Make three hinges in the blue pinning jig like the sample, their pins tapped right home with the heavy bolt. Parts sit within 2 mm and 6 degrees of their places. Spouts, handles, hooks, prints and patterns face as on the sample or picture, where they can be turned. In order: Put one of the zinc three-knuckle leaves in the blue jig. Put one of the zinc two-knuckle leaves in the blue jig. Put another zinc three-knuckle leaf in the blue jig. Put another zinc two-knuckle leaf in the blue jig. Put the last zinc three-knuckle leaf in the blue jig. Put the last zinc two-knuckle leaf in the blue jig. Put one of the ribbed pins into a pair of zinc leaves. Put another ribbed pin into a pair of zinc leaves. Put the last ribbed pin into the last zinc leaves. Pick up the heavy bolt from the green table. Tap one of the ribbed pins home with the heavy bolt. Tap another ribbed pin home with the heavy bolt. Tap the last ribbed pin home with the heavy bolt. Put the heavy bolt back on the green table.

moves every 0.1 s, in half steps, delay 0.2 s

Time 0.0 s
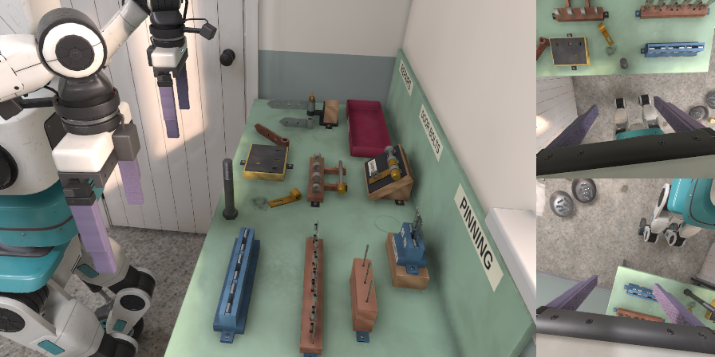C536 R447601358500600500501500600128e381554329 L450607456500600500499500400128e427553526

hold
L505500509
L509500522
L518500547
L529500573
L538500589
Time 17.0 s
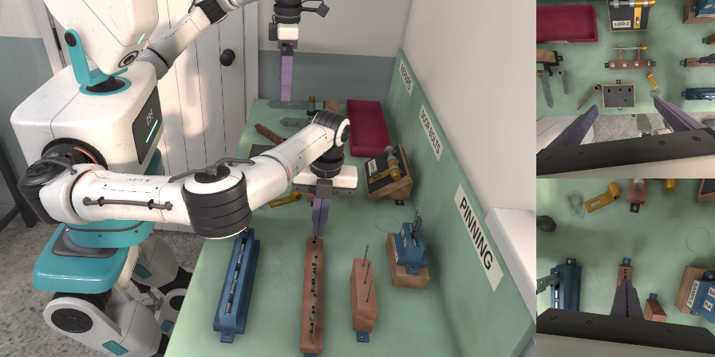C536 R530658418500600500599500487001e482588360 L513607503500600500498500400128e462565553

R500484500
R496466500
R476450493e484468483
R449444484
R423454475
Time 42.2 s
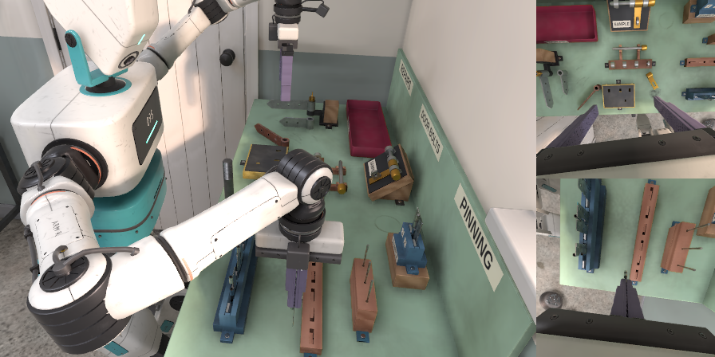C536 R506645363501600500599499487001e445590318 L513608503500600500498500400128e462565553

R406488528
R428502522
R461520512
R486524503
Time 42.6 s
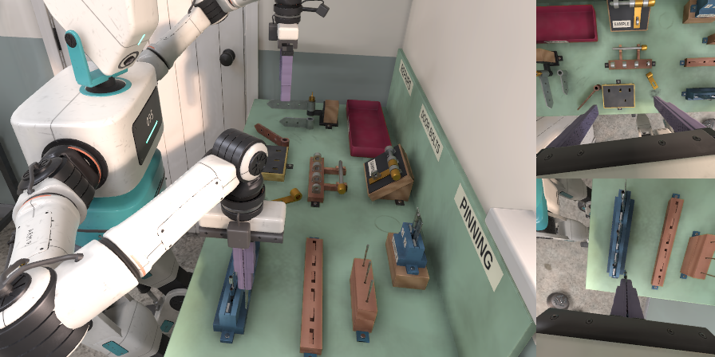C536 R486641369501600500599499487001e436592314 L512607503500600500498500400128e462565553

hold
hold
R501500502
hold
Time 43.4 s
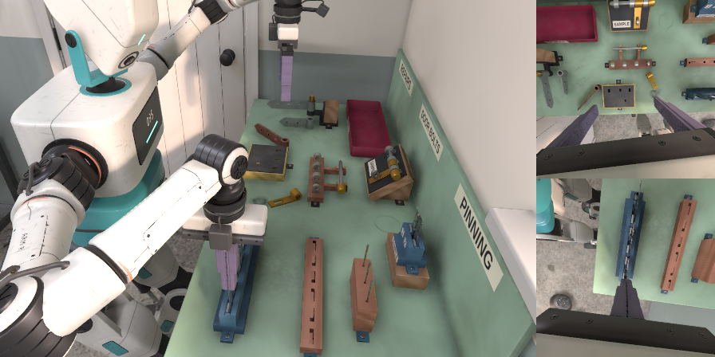C536 R483646370500600500599500487001e435594314 L513607503500600500498500400128e462565553

R499540503
R500534504
R500524509
R501510515e509488504
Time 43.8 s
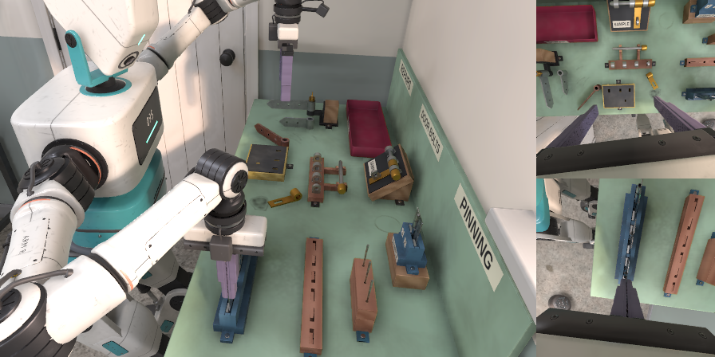C536 R483653370500600500599500487001e435596313 L513607503500600500498500400128e462565553

R501502515e513488507
hold
hold
hold
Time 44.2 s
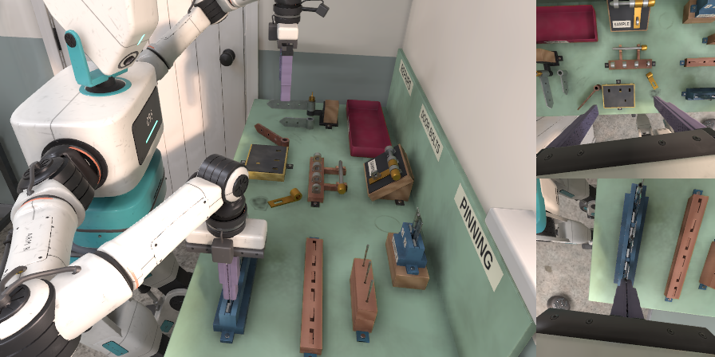C536 R483655373500600500599500487001e437594314 L513607503500600500498500400128e462565553

R500500500500500500500
hold
hold
hold
R500500500500500500522
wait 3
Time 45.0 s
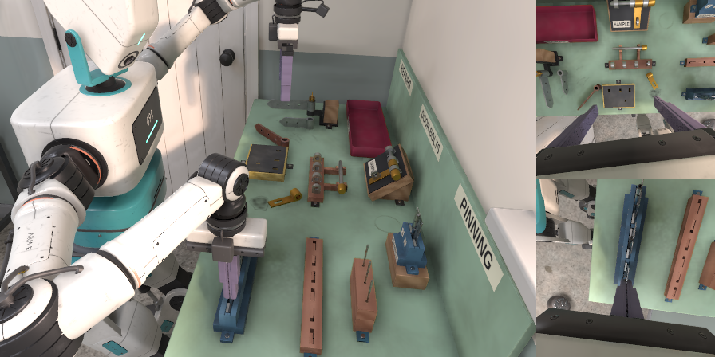C536 R483655373500600500599500487003e437594314 L513607503500600500498500400128e462565553

hold
hold
R500496500
R500484500
R503464501
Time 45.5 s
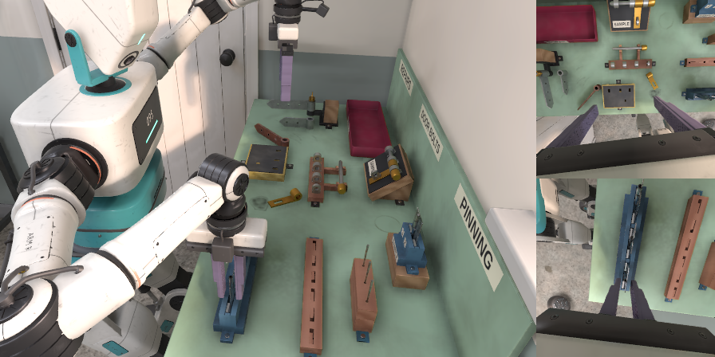C536 R483655373500600500599500487022e437594314 L513607503500600500498500400128e462565553

R511440499
R529434498
R563456498
R589480498
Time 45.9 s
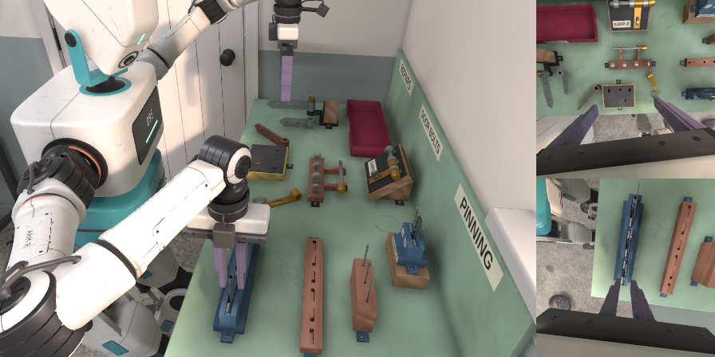C536 R486643372500600500599500487022e439591316 L512607503500600500498500400128e462565553

R598492497e556480533
R598494497e556480538
R600494497e556484541
R600496496
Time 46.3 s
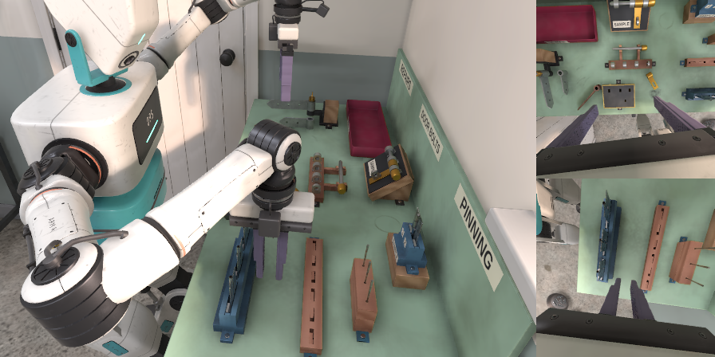C536 R506640372499600500599501487022e452587323 L513607503500600500498500400128e462565553

R602494496
R600494496
R600494496
R597502496
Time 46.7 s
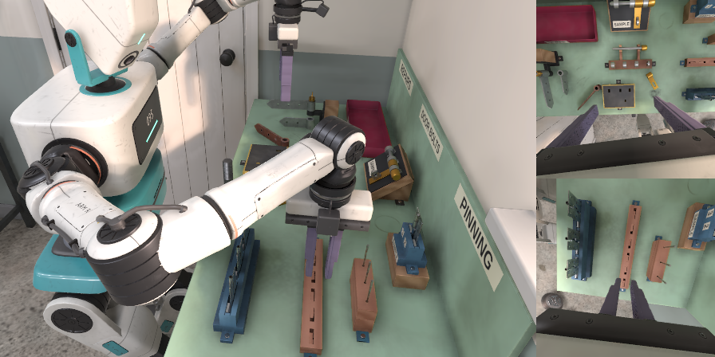C536 R528638371499600500599501487022e465585334 L513607503500600500498500400128e462565553

R587516497
R566528496
R535532497
R512528498
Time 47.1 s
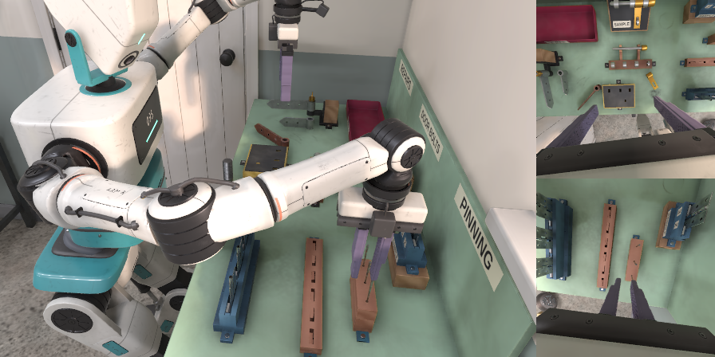C536 R546641371499600500599501487022e476586348 L513608503500600500498500400128e462565553

R504516498
hold
R500500500
hold
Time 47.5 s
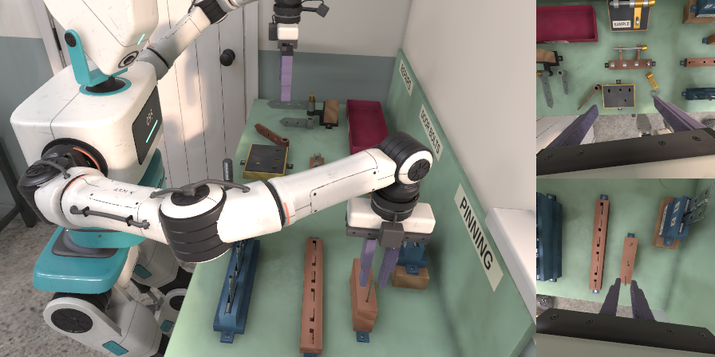C536 R548645371500600500599500487022e477588349 L513607503500600500498500400128e462565553

R500500500500500500477
hold
hold
hold
hold
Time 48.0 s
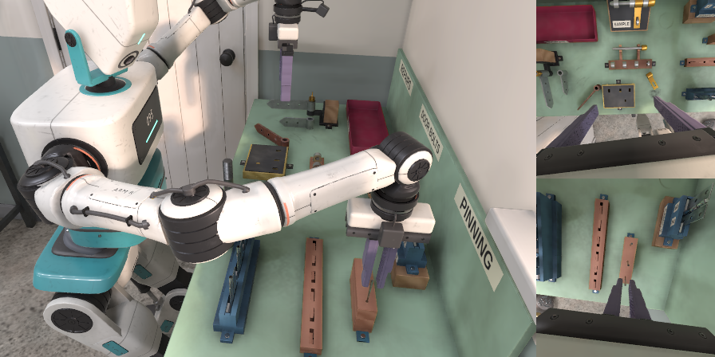C536 R548645371500600500599500487005e477588349 L513607503500600500498500400128e462565553

hold
R500494500
R500478500
R500456500
R500438500
R489430501
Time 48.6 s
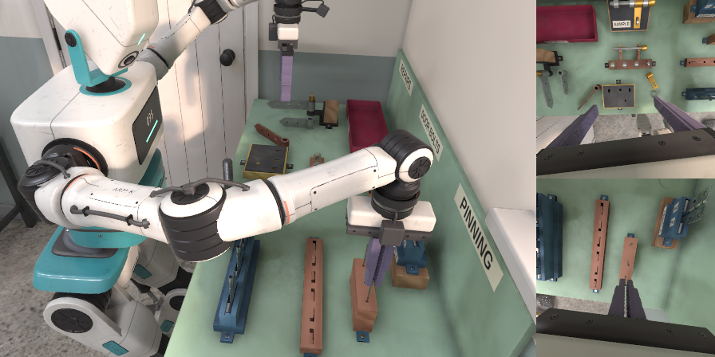C536 R548642371500600500599500487005e477586350 L513607503500600500498500400128e462565553

R463434504
R437448504503500501500e458472452
R414470505
R402486507
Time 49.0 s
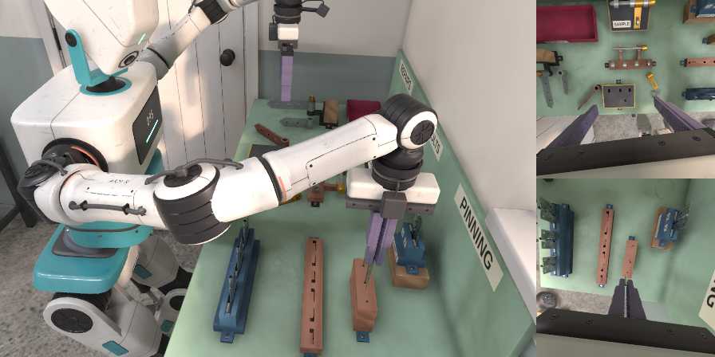C536 R543627371501600500599499487005e472579346 L513608503500600500498500400128e462565553

R398492509504500503500
R398492509
R398490509504500503500
R400490508504500503500
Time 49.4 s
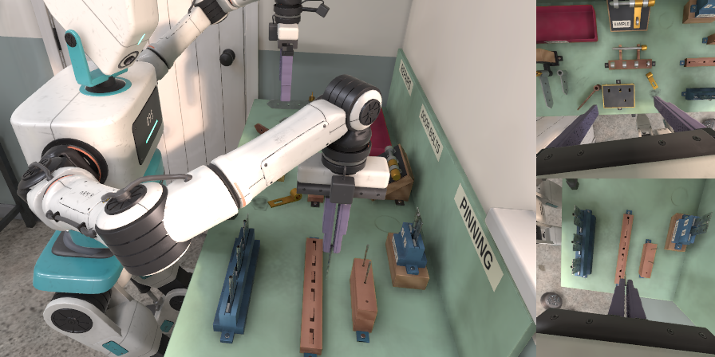C536 R522624373501600501599499487005e460579331 L513607503500600500498500400128e462565553

R400492508504500503500e444504459
R398492509504500503500
R398492509
R411500507503500501500
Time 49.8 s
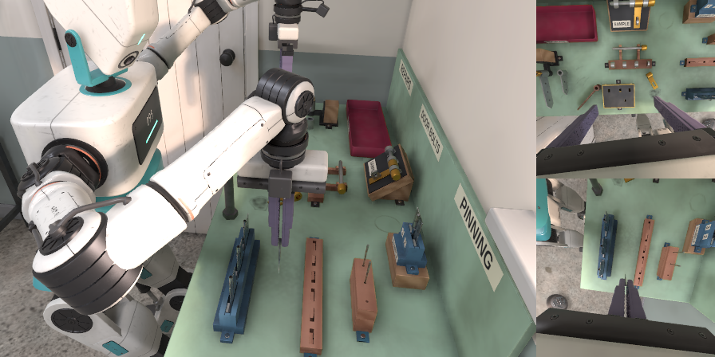C536 R500621374501600503599499487005e447581322 L513607503500600500498500400128e462565553

R440518507
R469530505504500503500
R489524501
R497512499
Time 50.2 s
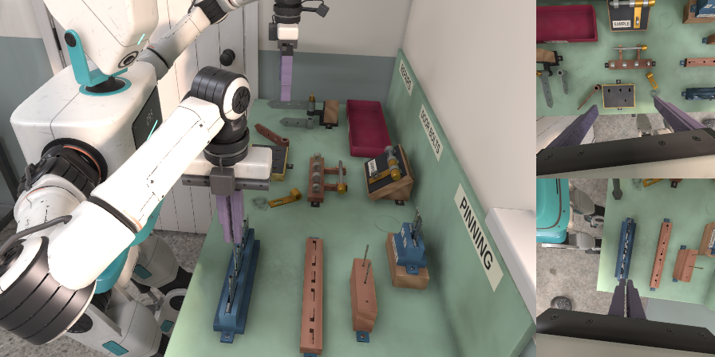C536 R483623376502600505599499487005e440585317 L512607503500600500498500400128e462565553

R500506500
R501506502
hold
hold
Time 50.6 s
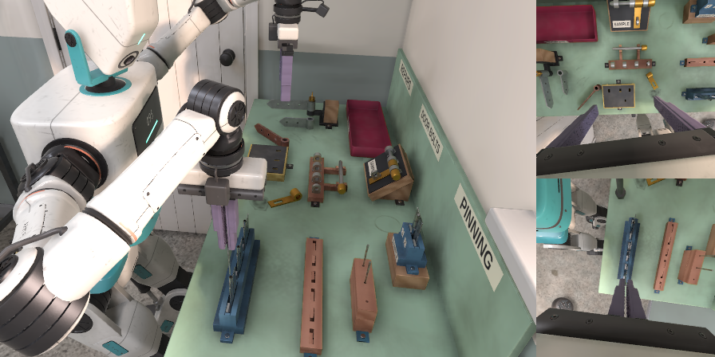C536 R483626376501600506599500487005e439586317 L513607503500600500498500400128e462565553

hold
R502504499
R502508499
R499510498
R499510498
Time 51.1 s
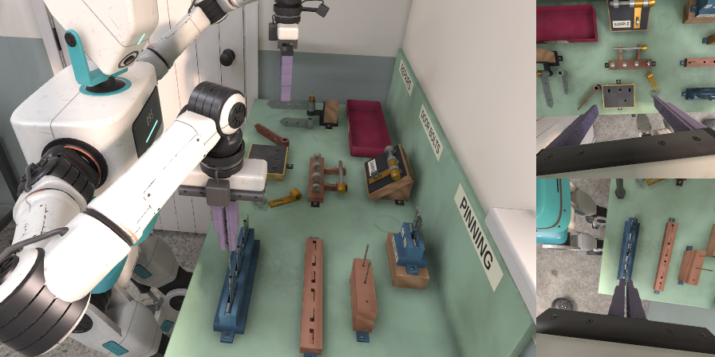C536 R483627376501600506599500487005e439586317 L513607503500600500498500400128e462565553

hold
R500506500
hold
hold
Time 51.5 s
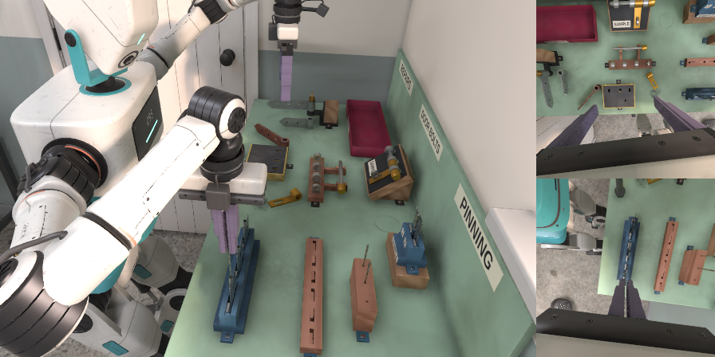C536 R483628376501600506599500487005e439587316 L512607503500600500498500400128e462565553

R499508503494500501500
R498514505492500502500
R498520505492500502500
R497528504495500503500
R497538504
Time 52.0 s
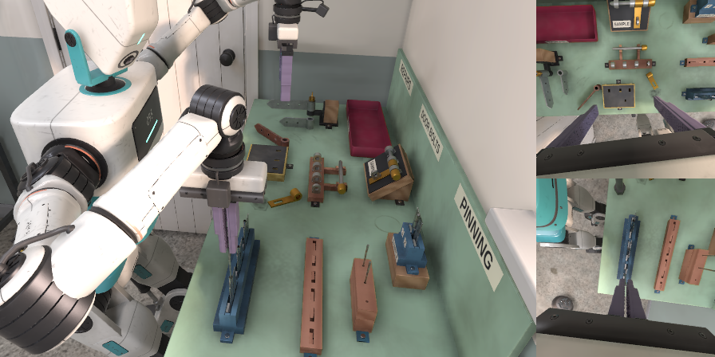C536 R483629377501600501599499487005e441585318 L512607503500600500498500400128e462565553

R497546504499500503500
R498548501
R499542498e493508495
R501524497
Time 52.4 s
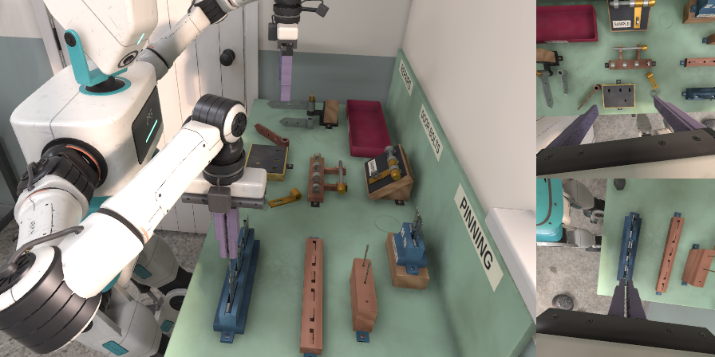C536 R483635378501600500599499487005e442587317 L512608503500600500498500400128e462565553

R501506497500500500500
R501502497
hold
hold
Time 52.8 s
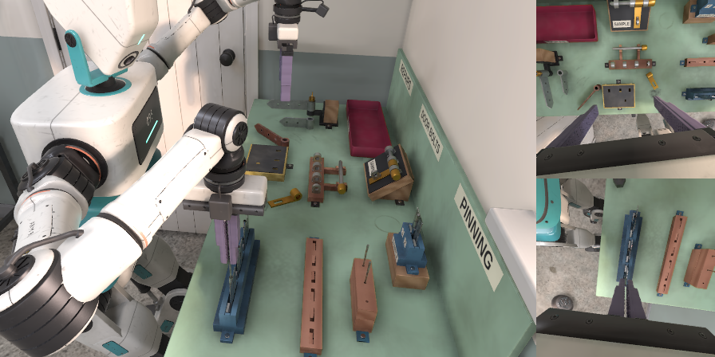C536 R483637377500600500599500487005e441587317 L513608503500600500498500400128e462565553

hold
R500502500500500500517
hold
hold
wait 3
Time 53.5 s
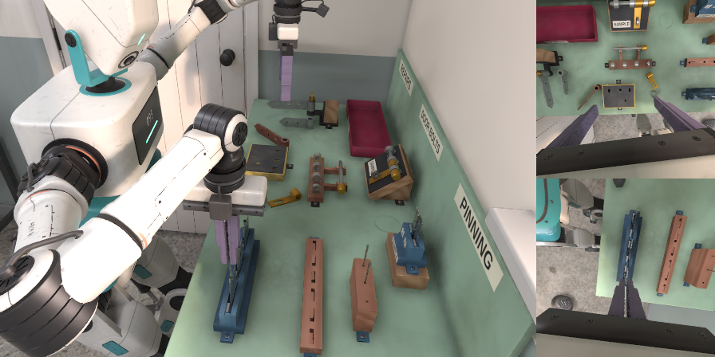C536 R483637377501600500599500487022e441587317 L513607503500600500498500400128e462565553

R500490500
R500474500
R522468502
R556472504
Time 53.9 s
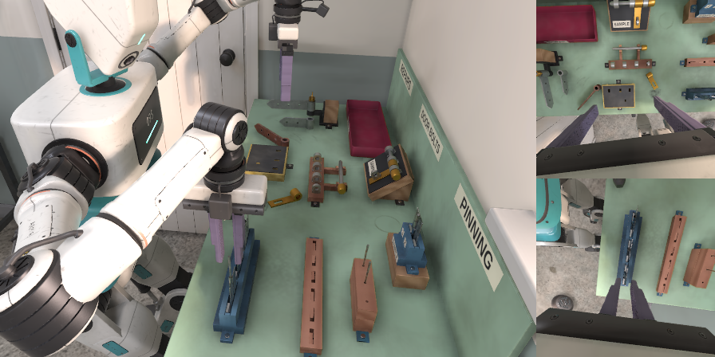C536 R483634377500600500599500487022e441586317 L513607503500600500498500400128e462565553

R584484505
R599500506
R606512507e558488541
R608516508e558490546
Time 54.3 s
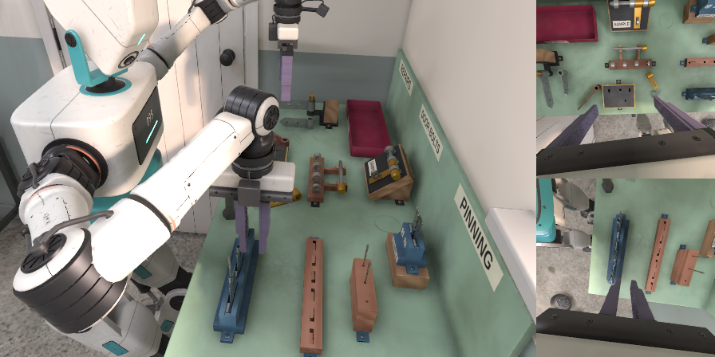C536 R499630378500600500599500487022e451583324 L513607503500600500498500400128e462565553

R608516508e559494550
R608516506499500498500
R608516506
R608516508
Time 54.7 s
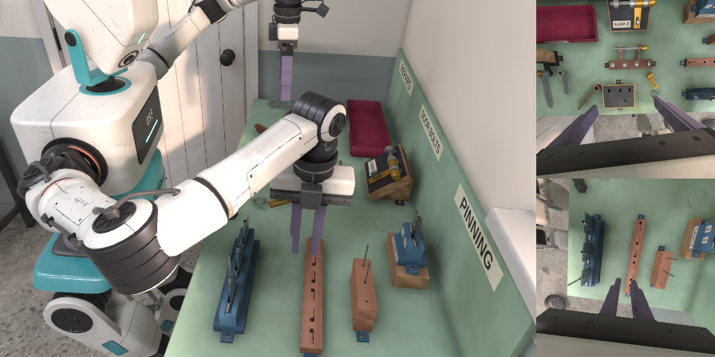C536 R523634380499600500599501487022e465582335 L513607503500600500498500400128e462565553

R604522508
R594532506
R570538504
R535540502
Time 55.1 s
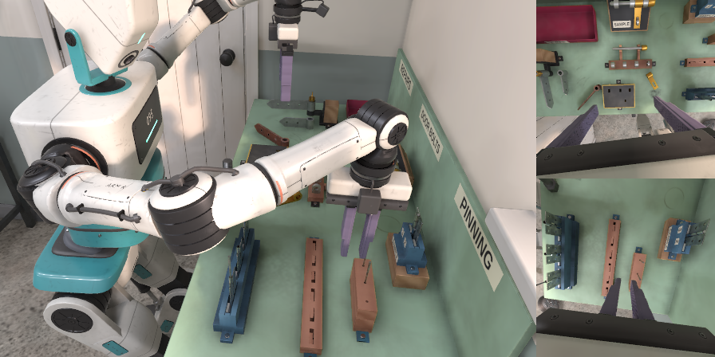C536 R545639381499600500599501487022e477584352 L513607503500600500498500400128e462565553

R511530499
R502514499
hold
R500500500
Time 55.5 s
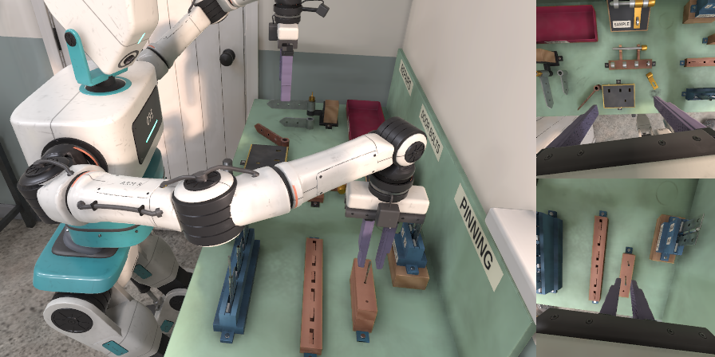C536 R549645382500600500599500487022e480587355 L513607503500600500498500400128e462565553

hold
R500500500500500500478
R500500500
hold
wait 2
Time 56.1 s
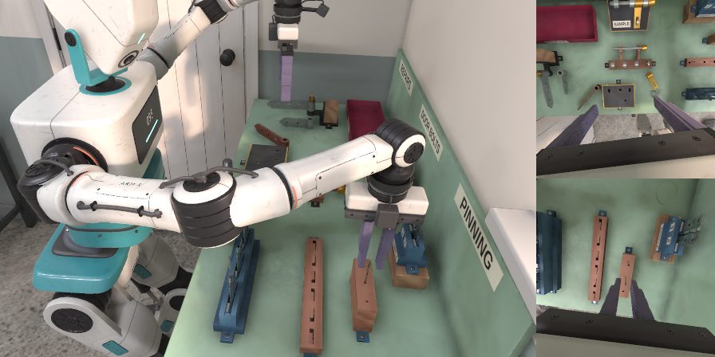C536 R549645382500600500599500487021e480587355 L513607503500600500498500400128e462565553

hold
R500490500
R500474500
R500454500
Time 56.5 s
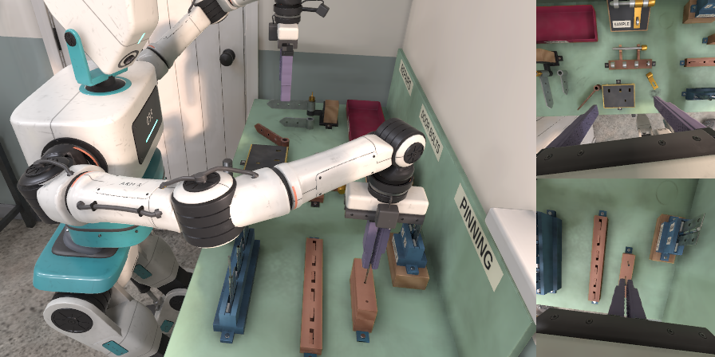C536 R549644382500600500599500487005e480587355 L513607503500600500498500400128e462565553

R500436500
R486428503
R460436510
R432454513501500502500
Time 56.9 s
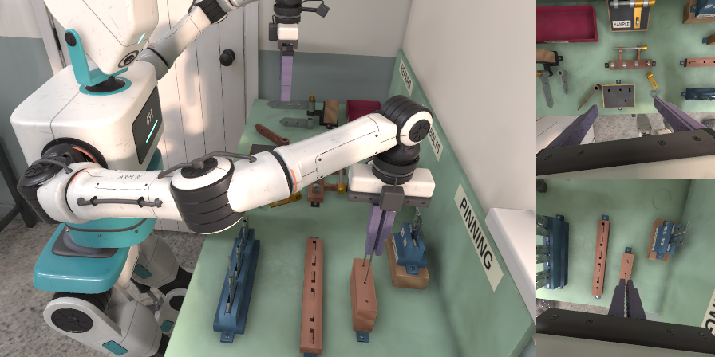C536 R548631382500600500599500487005e479581357 L513608503500600500498500400128e462565553

R412474518503500501500e456482435
R404486519
R400490521504500503500
R401492523
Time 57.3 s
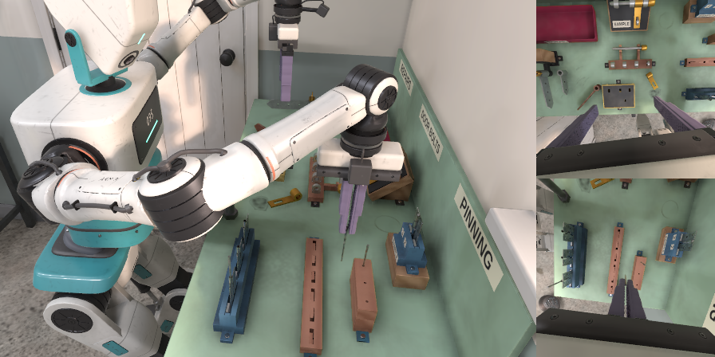C536 R531624386501600500599499487005e470577344 L513608503500600500498500400128e462565553

R400492521504500503500
R400490521
R400490521504500503500e462494466
R401492523504500503500e462492471
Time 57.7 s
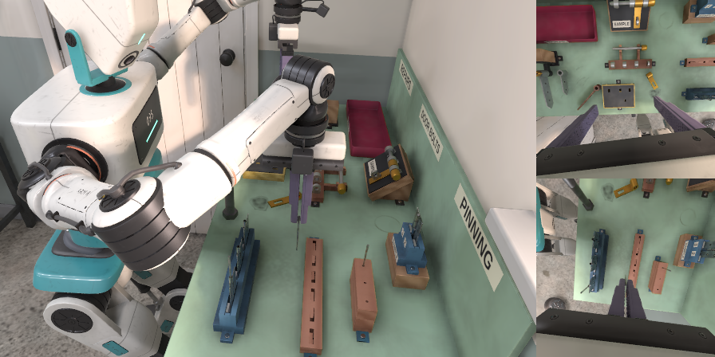C536 R509622390501600502599499487005e462577334 L513607503500600500498500400128e462565553

R401492523504500503500e466494475
R419504518
R448522512504500503500
R474530507
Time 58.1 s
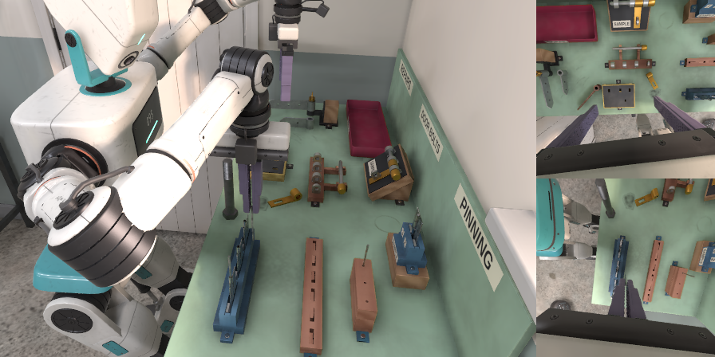C536 R489621395502600504599499487005e454576329 L512607503500600500498500400128e462565553

R490520503
R498510501
R501508502
hold
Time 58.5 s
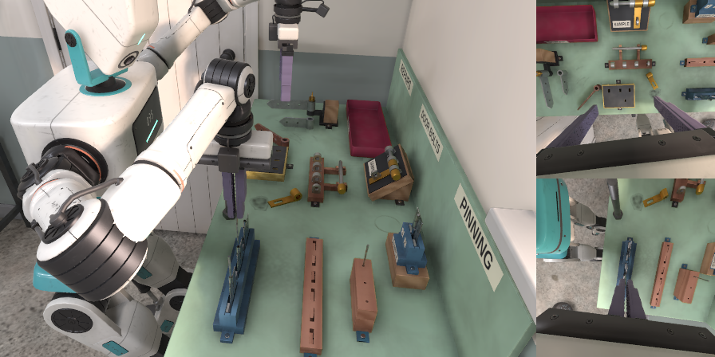C536 R485625396500600506599500487005e453578327 L513607503500600500498500400128e462565553

R500502500
hold
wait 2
R500504500
R501510502
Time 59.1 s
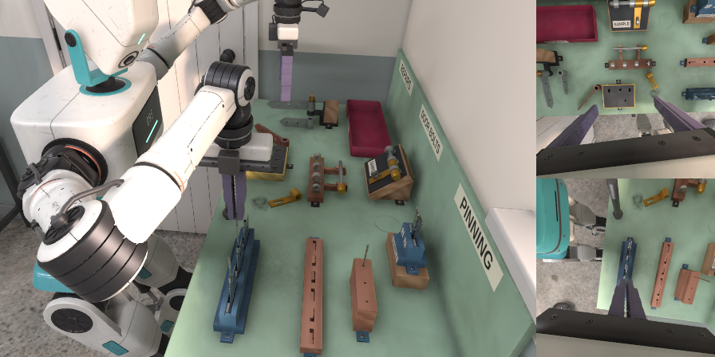C536 R485626396500600506599500487005e453578327 L513607503500600500498500400128e462565553

R501512502
R500510500
R500508500
hold
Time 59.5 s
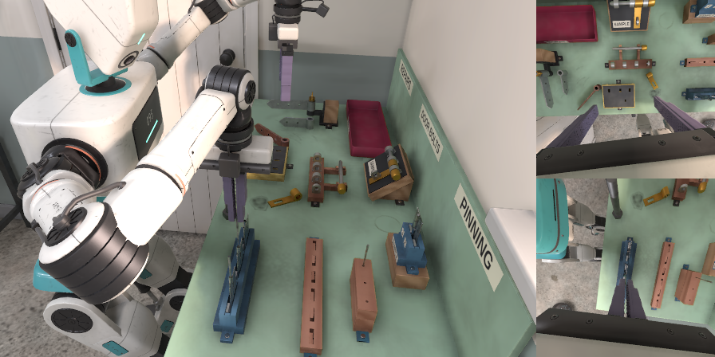C536 R485628396501600506599500487005e453579327 L512607503500600500498500400128e462565553

hold
R500510500496500500500
R499514503492500502500
R497520504492500502500
R497528504495500503500
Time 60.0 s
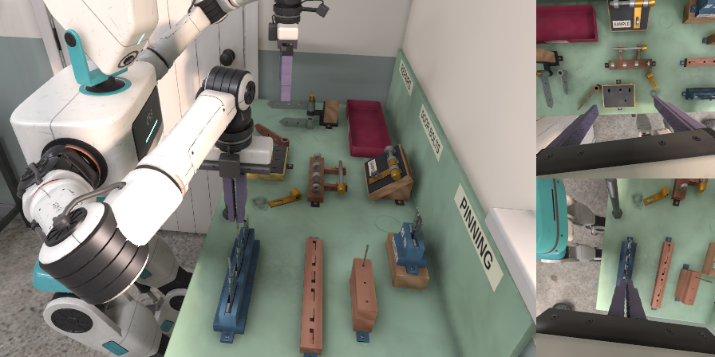C536 R485628396501600504599500487005e455578328 L512607503500600500498500400128e462565553

R496538502
R498548501
R499552498
R498548496
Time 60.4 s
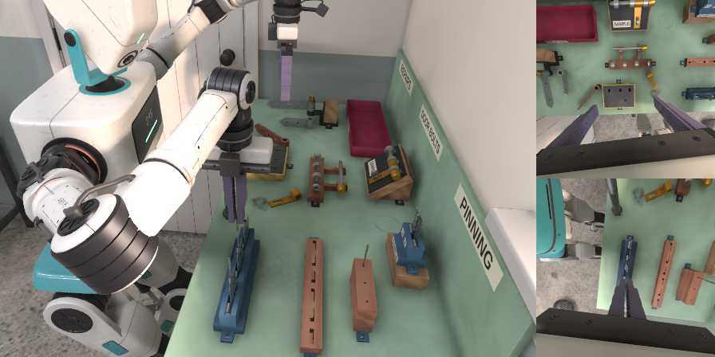C536 R485631397500600501599500487005e456579329 L512607503500600500498500400128e462565553

R501528497
R501512497498500501500
R501506497e497494499
hold
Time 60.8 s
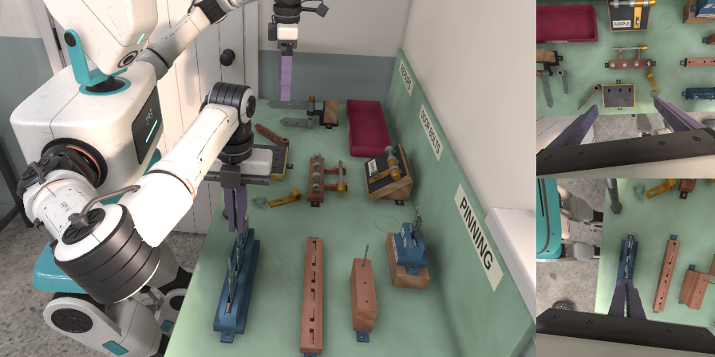C536 R486636397500600501599500487005e457581328 L512608503500600500498500400128e462565553

hold
hold
R500500500500500500500
hold
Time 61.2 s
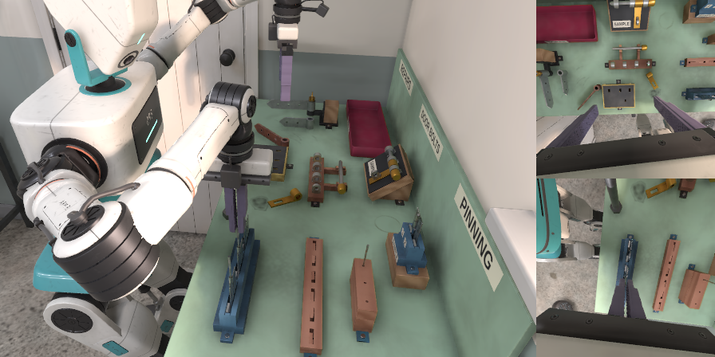C536 R486636397500600501599500486005e456580328 L513607503500600500498500400128e462565553

hold
hold
R500500500500500500517
hold
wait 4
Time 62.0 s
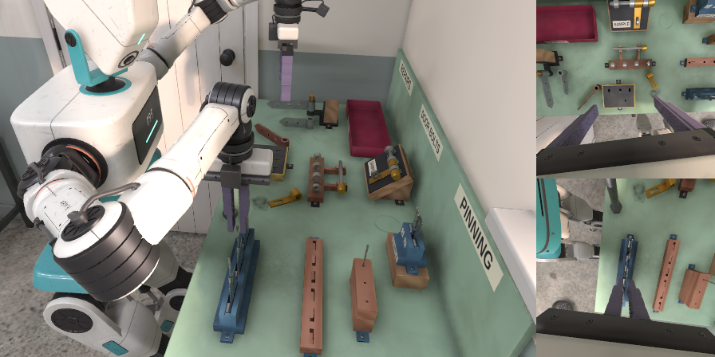C536 R486636397500600501599500486022e456580328 L513607503500600500498500400128e462565553

hold
R500490500
R502476499
R528470497
R561472495
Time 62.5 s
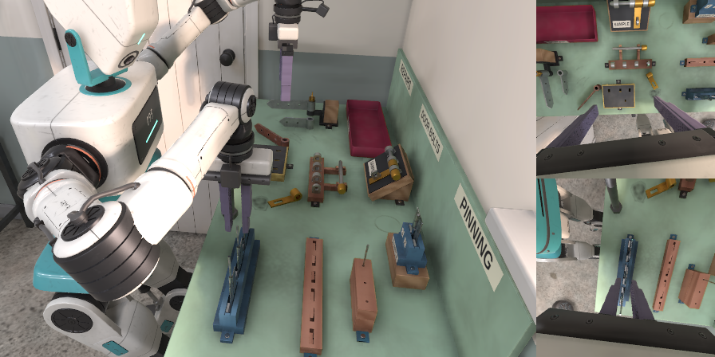C536 R486634397500600501599500486022e456579329 L513607503500600500498500400128e462565553

R586488495
R599506495
R605516494e539502538
R607516493
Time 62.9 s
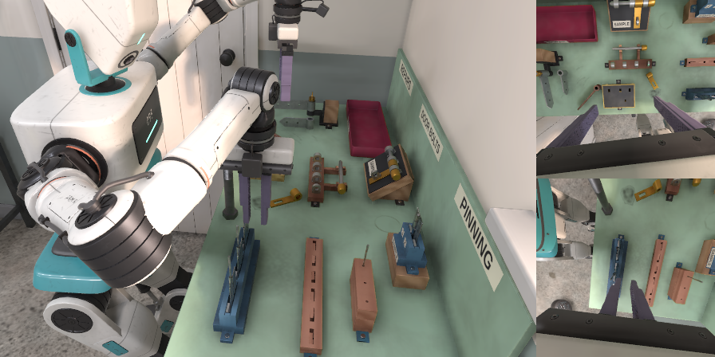C536 R500630396500600501599500486022e462579334 L513607503500600500498500400128e462565553

R607516493499500498500
R608518494
R610518494
R607518493
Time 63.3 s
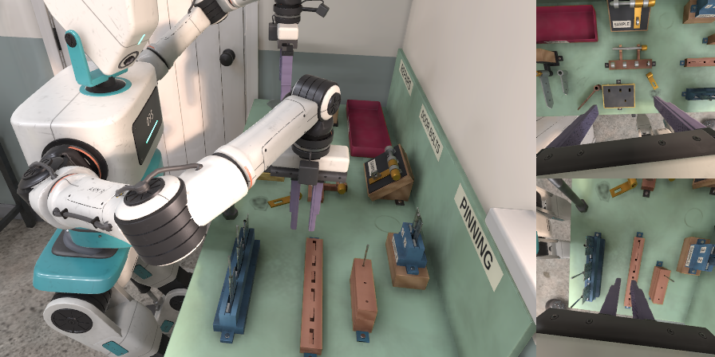C536 R523633394499600501599501486022e472580345 L513607503500600500498500400128e462565553

R599526495
R590536495
R559540496
R524538498
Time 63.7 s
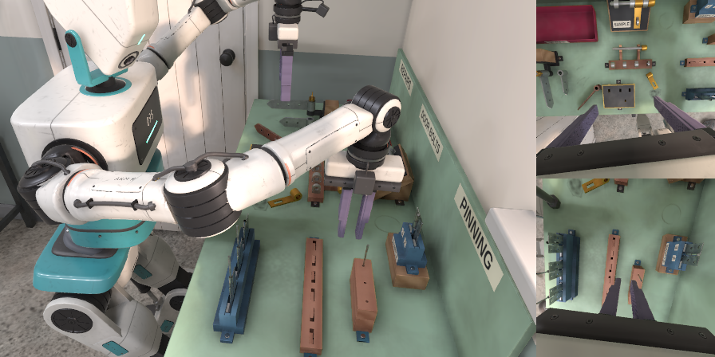C536 R545638393499600501599502486022e481584361 L513607503500600500498500400128e462565553

R506524499
R502510499
hold
hold
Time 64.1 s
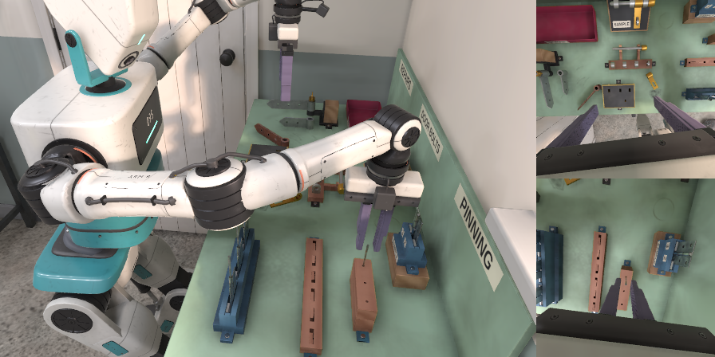C536 R551645393500600501599500486022e483587362 L512607503500600500498500400128e462565553

R500500500500500500478
hold
hold
hold
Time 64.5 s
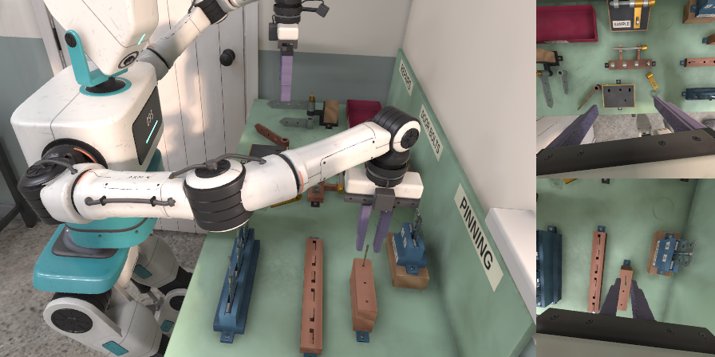C536 R551645393500600500599500486010e483587362 L513607503500600500498500400128e462565553

hold
R500486500
R500468500
R500446500
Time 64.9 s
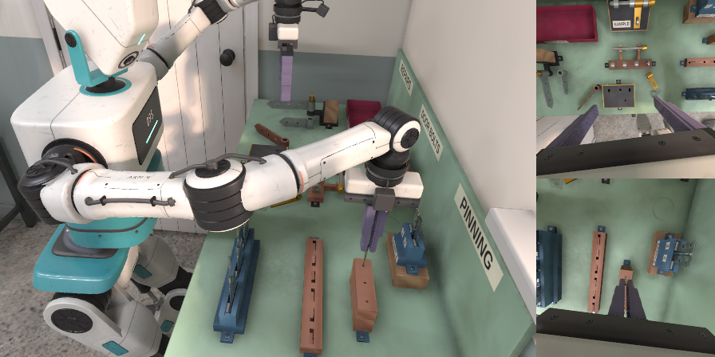C536 R551644393500600500599500486005e483586362 L513608503500600500498500400128e462565553

R498432501
R478430510
R453440518
R429460524e472470452
